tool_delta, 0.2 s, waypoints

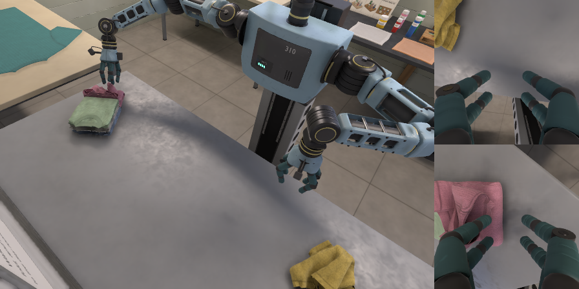R -412 734 1014, -3 90 -43, 5 43 90, 41, tips 19 -29 131, 19 29 131, -19 29 131, -19 -29 131. L 277 621 441, 0 100 -1, -87 0 50, 44, tips 18 30 131, 19 -30 131, -19 -30 131, -19 31 131. Base. Camera 787, 6 74 67, 100 -9 0

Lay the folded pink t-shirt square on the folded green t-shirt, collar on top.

R490509497501500500501t500501500i500501500m500500500r500500500 L500500500500500500499t500500500i500500500m500500500r500500500 B500500500
